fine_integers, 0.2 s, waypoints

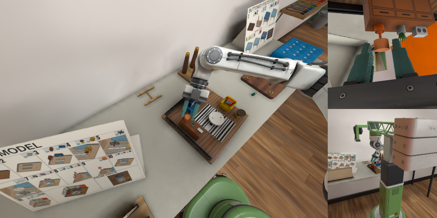R 606 -58 122, -38 61 -69, -84 -54 -1, 32. Base. Head -37 60. Camera 495 155 556, 40 -30 -87, -60 -80 0
60605,-5841,12188,-22687,12343,9583,3213,0,0,0,-6491,10492

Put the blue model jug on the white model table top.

60611,-5828,13322,-22611,12522,9458,3213,47,54,-1,-6486,10491
